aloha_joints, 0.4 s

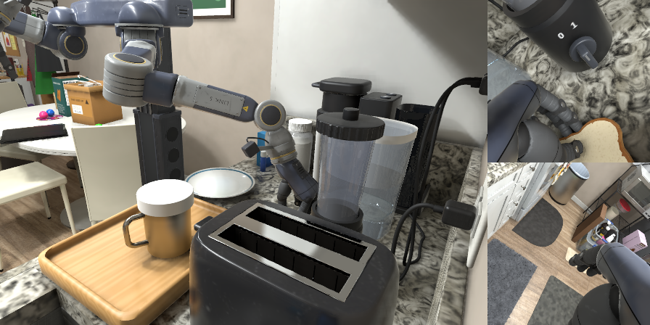R joints 4 114 -80 95 -102 99 -90, 423 66 303, 0 0 -100, 100 0 0, 96, tips 15 -12 123, 21 106 124, 4 106 125, -13 107 122, -28 104 102. L joints 51 80 102 72 114 54 139, 116 735 18, 0 -17 -98, 3 -98 17, 8, tips 14 -34 125, 25 -56 126, 7 -58 126, -10 -40 66, -21 -39 60. Torso joints 658. Camera 677 1014 400, -75 -55 -37, -60 80 2
[0.888, 1.396, 1.780, 1.249, 1.985, 0.935, 2.432, 0.09, 0.014, -0.034, 0.125, 0.025, -0.056, 0.126, 0.007, -0.058, 0.126, -0.010, -0.040, 0.066, -0.021, -0.039, 0.060, 0.065, 1.994, -1.395, 1.665, -1.781, 1.723, -1.569, 1.00, 0.015, -0.012, 0.123, 0.021, 0.106, 0.124, 0.004, 0.106, 0.125, -0.013, 0.107, 0.122, -0.028, 0.104, 0.102, 0.658]

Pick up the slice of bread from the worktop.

[0.909, 1.398, 1.771, 1.211, 1.940, 0.962, 2.472, 0.00, 0.015, -0.042, 0.124, 0.024, -0.048, 0.124, 0.007, -0.050, 0.125, -0.010, -0.040, 0.066, -0.021, -0.039, 0.059, 0.065, 1.993, -1.396, 1.665, -1.781, 1.723, -1.569, 1.00, 0.015, -0.012, 0.123, 0.021, 0.106, 0.124, 0.004, 0.106, 0.125, -0.013, 0.107, 0.122, -0.028, 0.104, 0.102, 0.658]
